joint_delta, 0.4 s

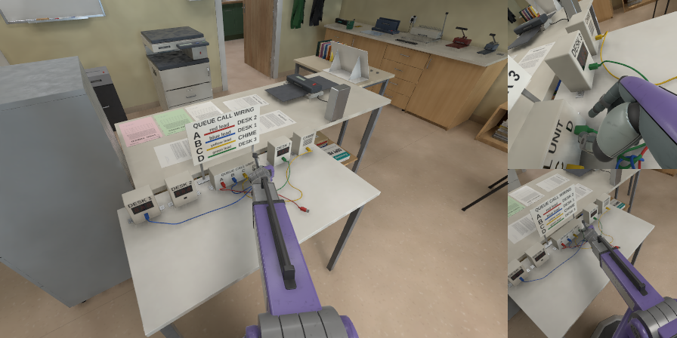R joints 31 76 94 -30 -27 117, 682 -403 80, 83 -3 -55, -19 -95 -24, 10, tips 14 27 122, 15 69 123, 6 34 81, -8 30 73, -18 31 65. Torso joints 681. Base. Camera 23 120 829, 60 -45 -66, -60 -80 0

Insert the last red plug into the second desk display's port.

R550472468713689365499t501501501i500498500m500502505r500501504l500501504 B500500500
